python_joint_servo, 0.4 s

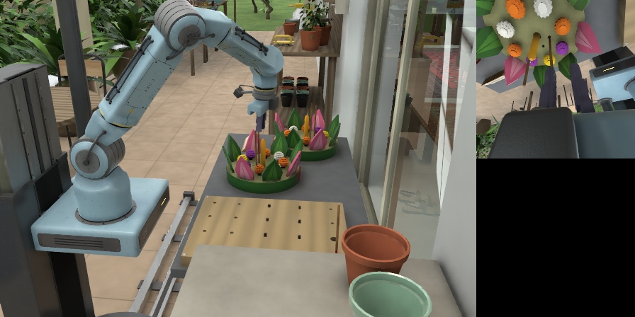R joints 3 32 48 100 -44 72 48, 476 252 170, -6 1 -100, -27 -96 0, 18. Torso joints 484. Base. Camera 576 -1049 629, -12 91 -40, 99 13 -1
arm.servo_j([0.048, 0.567, 0.833, 1.741, -0.764, 1.264, 0.843])
arm.gripper.move(0.018)
torso.move(0.484)
base.move(0.000, 0.000, 0.000)

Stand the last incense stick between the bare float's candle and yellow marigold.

arm.servo_j([0.246, 0.569, 0.784, 1.709, -0.754, 1.283, 0.641])
